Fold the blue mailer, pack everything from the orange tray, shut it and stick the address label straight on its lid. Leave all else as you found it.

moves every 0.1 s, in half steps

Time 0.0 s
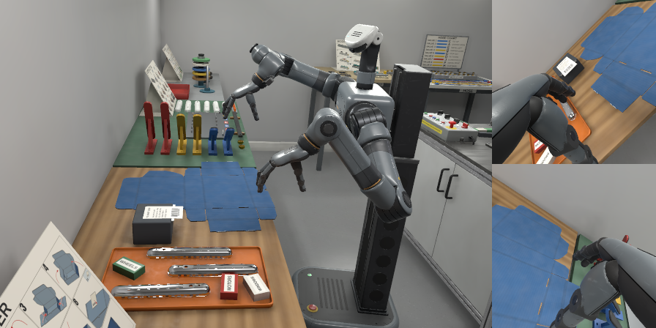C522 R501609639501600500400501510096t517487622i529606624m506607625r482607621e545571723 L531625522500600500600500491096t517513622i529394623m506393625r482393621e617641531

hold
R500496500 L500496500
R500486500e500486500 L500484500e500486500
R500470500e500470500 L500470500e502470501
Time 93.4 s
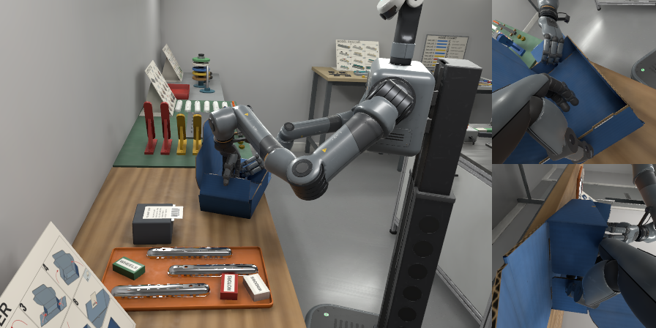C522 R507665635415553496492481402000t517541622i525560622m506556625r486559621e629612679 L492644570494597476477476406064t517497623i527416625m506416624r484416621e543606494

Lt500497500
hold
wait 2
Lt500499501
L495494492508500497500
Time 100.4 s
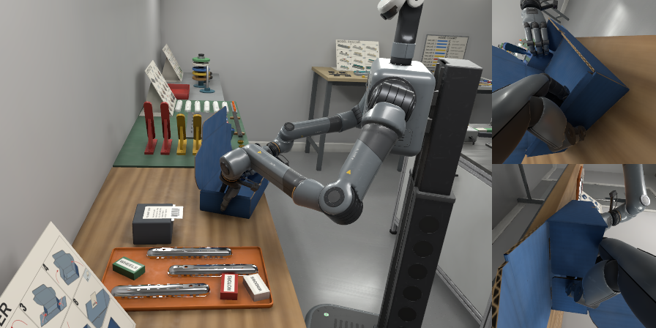C522 R508665635415553496492481402000t517541622i525560622m506556625r486559621e629612679 L489666565466594501477493403020t517470622i525433624m506434624r486434621e564619486

Lt501492498i499507498m500502499r500502500
Lt501490497i499509498m500504499
Lt501489497i499510498r500502500
Lt501488497r500502499
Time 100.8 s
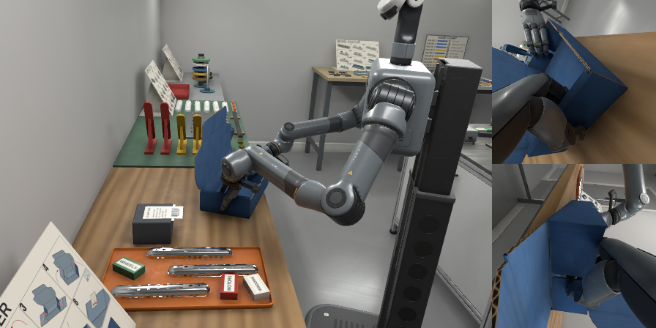C522 R508665635415553496492481402000t517541622i525560622m506556625r486559621e629612679 L489667565464593503476494403018t517470622i525435624m506436624r486436621e565619485

Lt502487497i500505499m500502501r500501500
Li499514495m500514493r501514494
Li499515495
Lr501513494
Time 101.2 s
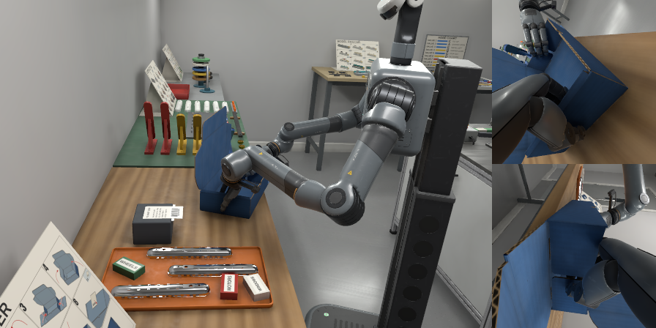C522 R508665635415553496492481402000t517541622i525560622m506556625r486559621e629612679 L489667566464593503476493403014t517470623i525439623m506440622r487443618e565619485

Lt503486496i499511496m500509496r501513493
Lm500507496r501513493
Lt502484495i499510496m500506497r501513493
Lr501513493
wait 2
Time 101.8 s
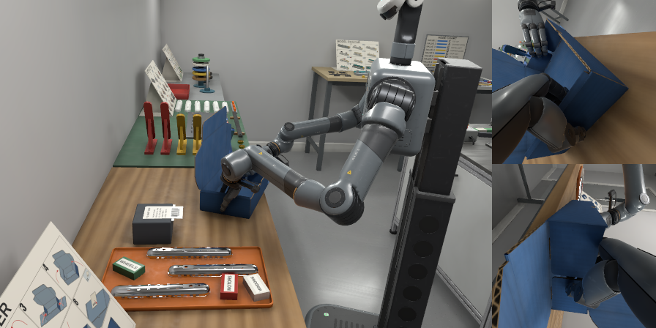C522 R508665635415553496492481402000t517541622i525560622m506556625r486559621e629612679 L489667566464593502475493403014t517471623i525440623m506441621r487445617e565619485

L496508498513498511500
L498508500524500522500
L500508498528504524500
L498508496528504522500
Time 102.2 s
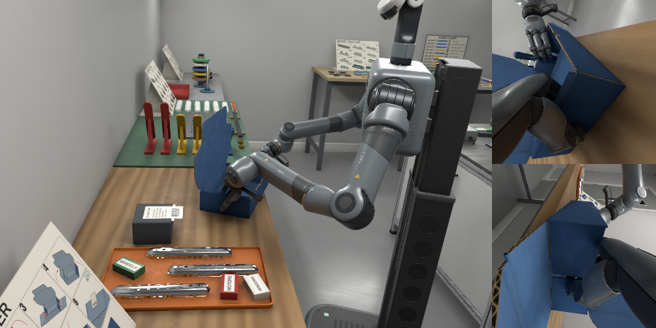C522 R508665635415553496492481402000t517541622i525560622m506556625r486559621e629612679 L489667566453587514474502403014t516472623i525441622m506443621r487446617e572621482

L496508496525504520500i499509496
L494508496521504521500i499510496
L494510498517504521500i499511495
L494512498513502519500
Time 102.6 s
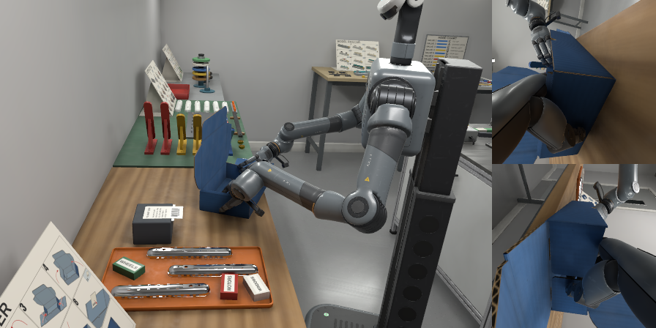C522 R508665635415553496492481402000t517541622i525560622m506556625r486559621e629612679 L489668566441576528469511406013t516472623i525443622m506443620r487446617e578621479

L494514498509500515500
L494518498507500516500
L494522498507500518500
L494526498507500518500
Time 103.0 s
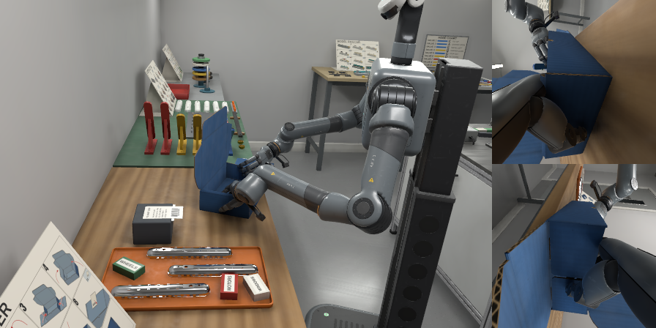C522 R508665636415553496492481402000t517541622i525560622m506556625r486559621e629612679 L489667566435570530468511406012t518473623i524444621m506444620r487447617e581621479

L494530498507502520500
L496534498507504522500
Li499509496m500503498
L500538498513500507500i499508496m500503499r501509494
